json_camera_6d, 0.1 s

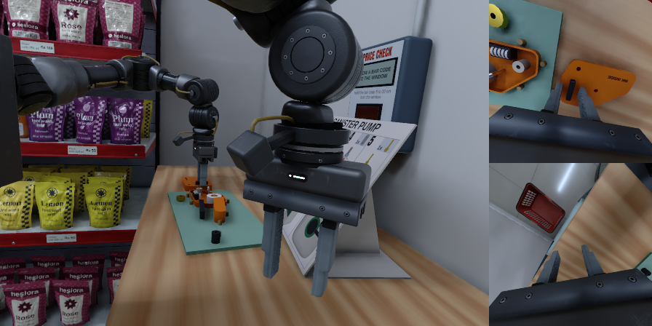R 52 113 299, -7 98 20, -86 -16 48, 42. L -141 58 949, -6 98 19, -34 -20 92, 30. Base. Camera 281, 7 -98 -19
{"right": {"position": [0.052, 0.113, 0.299], "rotation": [-0.502, 0.137, -0.854, -0.862, -0.156, 0.482], "gripper": 0.042}, "left": {"position": [-0.141, 0.058, 0.949], "rotation": [-0.938, 0.008, -0.345, -0.340, -0.202, 0.919], "gripper": 0.030}, "base": [0.000, 0.000, 0.000]}

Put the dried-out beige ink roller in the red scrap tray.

{"right": {"position": [0.052, 0.113, 0.299], "rotation": [-0.502, 0.137, -0.854, -0.862, -0.156, 0.482], "gripper": 0.042}, "left": {"position": [-0.139, 0.039, 0.945], "rotation": [-0.956, -0.004, -0.293, -0.286, -0.202, 0.937], "gripper": 0.030}, "base": [0.000, 0.000, 0.000]}
